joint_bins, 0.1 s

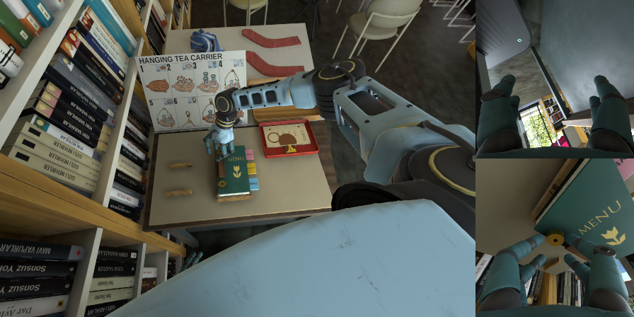R joints 70 31 -106 66 107 -55 -172, 499 -144 879, -11 32 -94, -95 -32 0, 29, tips 18 -23 131, 19 23 131, -19 23 131, -19 -22 131. L joints -21 -1 4 52 -103 48 -86, 184 86 649, 24 -71 -66, 88 -12 46, 112, tips 19 66 131, 19 -66 131, -19 -66 131, -19 66 131. Torso joints 847. Base. Head -27 60. Camera 112 -31 1530, 44 -23 -87, -46 -89 0

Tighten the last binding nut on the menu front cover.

128 128 128 129 128 128 129 63 128 130 128 128 126 128 128 127 128 128 129 128 128 128 128 128 128 128 128 255 128 128 128 128 128 128 128 128 128 128 128 128 128 128 128 128 128 128
